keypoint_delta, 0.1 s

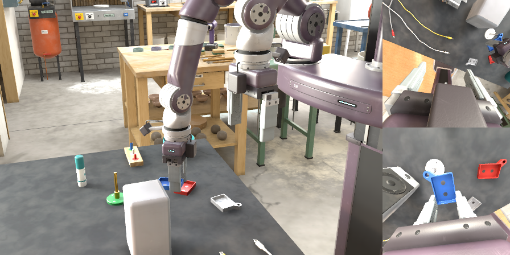R -39 528 961, 0 100 0, 25 0 97, 44. L 115 313 796, 0 100 0, -50 0 86, 94. Base. Camera 633, 0 37 93, 100 1 0

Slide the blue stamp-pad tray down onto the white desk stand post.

R501503500501499509496499491 L500500500 B500500500
